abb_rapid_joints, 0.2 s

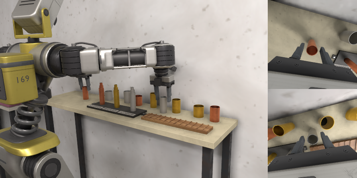R joints 91 49 -97 86 -92 79 -141, 524 -276 72, 10 0 -99, -2 -100 0, 56. L joints 88 52 -92 92 -96 81 -140, 504 270 72, 11 0 -99, -2 -100 0, 54. Torso joints 415. Base. Camera -481 -879 393, 77 60 -22, 61 -79 -4
T_ROB_R: MoveAbsJ [91.1,48.6,-97.1,85.7,-92.5,79.3,-141.4], vmax, fine, tool0;
T_ROB_R: g_MoveTo 55.6;
T_ROB_L: MoveAbsJ [87.6,51.5,-92.1,92.1,-95.6,81.2,-140.1], vmax, fine, tool0;
T_ROB_L: g_MoveTo 54.5;
Set_torso [415.1];
Set_base [0.0,0.0,0.0];

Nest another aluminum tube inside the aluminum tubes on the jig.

T_ROB_R: MoveAbsJ [90.9,48.6,-97.2,85.7,-92.7,79.0,-141.3], vmax, fine, tool0;
T_ROB_L: MoveAbsJ [87.4,51.5,-92.2,92.1,-95.7,80.9,-140.1], vmax, fine, tool0;
